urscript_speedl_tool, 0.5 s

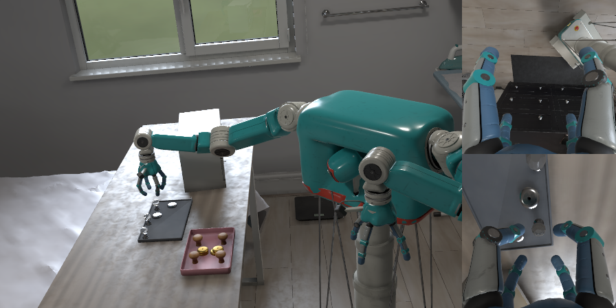R -401 971 1897, 0 100 0, -55 0 84, 56, tips 0 -34 124, 34 0 123, 0 35 123, -35 0 123. L 273 791 1140, 2 100 -1, -69 2 73, 126, tips 0 73 123, 73 0 123, 0 -73 123, -73 0 123. Base. Camera 1065, -4 41 91, 99 11 0

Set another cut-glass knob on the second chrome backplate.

speedl(in_tool([-0.001, 0.000, 0.021, 0.00, 0.00, 0.00]), a=5) # right
rq_move(160) # right
set_thumb([0.000, 0.009, -0.003]) # right
set_index([-0.008, 0.000, -0.001]) # right
set_middle([0.000, -0.009, -0.001]) # right
set_ring([0.011, 0.000, -0.001]) # right
speedl(in_tool([0.000, 0.000, 0.000, 0.00, 0.00, 0.00]), a=5) # left
rq_move(0) # left
set_thumb([0.000, 0.000, 0.000]) # left
set_index([0.000, 0.000, 0.000]) # left
set_middle([0.000, 0.000, 0.000]) # left
set_ring([0.000, 0.000, 0.000]) # left
set_base([0.000, 0.000, 0.000])
